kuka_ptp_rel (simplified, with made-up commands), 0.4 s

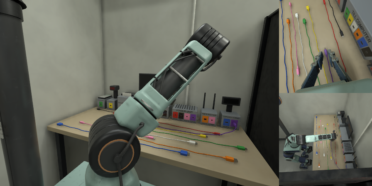R joints 48 46 59 92 -12 59 -80, 557 49 63, 2 48 -88, 100 -5 -1, 22. Torso joints 263. Base. Camera -218 -167 363, 91 37 -19, 38 -92 2

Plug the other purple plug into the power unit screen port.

PTP_REL {A1 -6.06, A2 -1.10, A3 -4.40, A4 1.63, A5 -4.24, A6 -3.23, A7 4.84}
